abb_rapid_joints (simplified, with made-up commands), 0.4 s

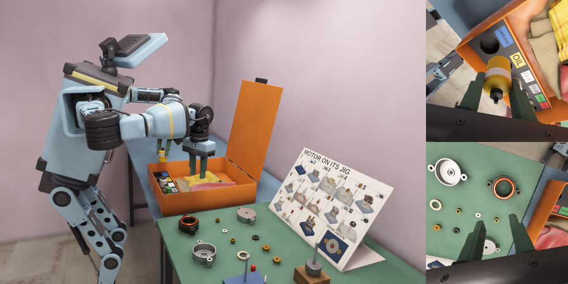R joints 113 78 -89 106 92 -95 -12, 424 -454 246, 0 -1 -100, -64 77 0, 36. L joints 105 23 -95 122 91 -71 -26, 309 -2 171, -16 -24 -96, 83 -55 0, 36. Torso joints 462. Base. Camera 291 -1415 642, 18 94 -28, 98 -17 5
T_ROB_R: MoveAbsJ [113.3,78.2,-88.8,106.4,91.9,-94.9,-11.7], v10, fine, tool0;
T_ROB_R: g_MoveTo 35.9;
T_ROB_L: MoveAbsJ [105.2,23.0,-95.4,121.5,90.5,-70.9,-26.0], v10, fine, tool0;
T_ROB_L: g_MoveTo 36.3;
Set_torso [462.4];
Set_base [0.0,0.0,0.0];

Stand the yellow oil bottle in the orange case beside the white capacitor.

T_ROB_R: MoveAbsJ [113.5,78.3,-88.6,106.5,92.0,-95.1,-11.7], v10, fine, tool0;
T_ROB_L: MoveAbsJ [102.9,14.5,-98.2,116.0,86.2,-68.4,-22.4], v150, fine, tool0;
T_ROB_L: g_MoveTo 26.3;
Set_torso [461.3];
